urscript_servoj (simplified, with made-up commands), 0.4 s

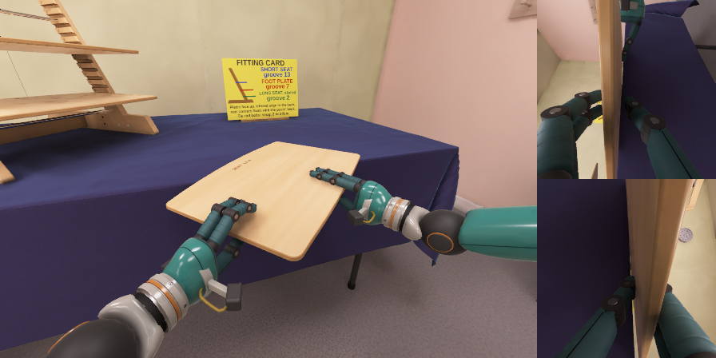R joints 39 54 -47 80 52 30 2, 606 -236 -6, 85 53 -1, 1 0 100, 3, tips 0 7 150, 12 27 158, -12 27 158. L joints 26 16 -34 93 -15 4 28, 499 -45 -12, 73 -68 -1, -1 1 -100, 25, tips 0 4 152, 12 -38 147, -12 -38 147. Torso joints 410. Base. Head -12 26. Camera 190 -20 231, 88 -19 -44, -21 -98 0
right: servoj([0.6808, 0.9423, -0.8246, 1.3933, 0.9029, 0.5150, 0.0430])
right: rq_move(250)
right: set_thumb([0.000, 0.007, 0.150])
right: set_index([0.012, 0.027, 0.158])
right: set_middle([-0.012, 0.027, 0.158])
left: servoj([0.4496, 0.2793, -0.5922, 1.6145, -0.2652, 0.0764, 0.4896])
left: rq_move(205)
left: set_thumb([0.000, 0.004, 0.152])
left: set_index([0.012, -0.038, 0.147])
left: set_middle([-0.012, -0.038, 0.147])
set_torso([0.410])
set_base([0.000, 0.000, 0.0000])
set_head([-0.2144, 0.4527])

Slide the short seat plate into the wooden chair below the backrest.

right: servoj([0.6822, 0.9427, -0.8287, 1.3905, 0.8989, 0.5278, 0.0497])
right: rq_move(255)
right: set_thumb([0.000, 0.060, 0.101])
right: set_index([0.012, -0.030, 0.136])
right: set_middle([-0.012, -0.027, 0.139])
left: servoj([0.4785, 0.2585, -0.5921, 1.5793, -0.2644, 0.0738, 0.4878])
left: set_thumb([0.000, 0.003, 0.152])
